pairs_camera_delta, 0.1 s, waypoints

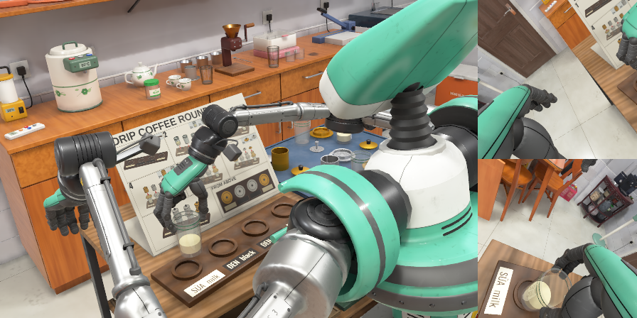R -110 129 1007, 8 90 44, -91 25 -34, 49, tips 16 14 124, 24 78 126, 6 78 125, -10 43 56, -22 42 51. L -237 131 788, 7 90 44, 62 30 -72, 96, tips 15 12 123, 21 -106 124, 4 -106 125, -13 -107 122, -28 -104 102. Base. Camera 685, -7 -90 -43

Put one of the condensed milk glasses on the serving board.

R: position x=-7 y=+19 z=+3 rotation rx=+0.2 ry=-1.3 rz=+0.4 grip=-15 thumb thumb_x=+0 thumb_y=+19 thumb_z=-3 index index_x=-1 index_y=-11 index_z=-2 middle middle_x=+0 middle_y=-9 middle_z=-2 ring ring_x=+0 ring_y=+0 ring_z=+0 little little_x=+0 little_y=+0 little_z=+0 | L: position x=+1 y=-1 z=+0 rotation rx=-0.2 ry=-0.4 rz=-0.4
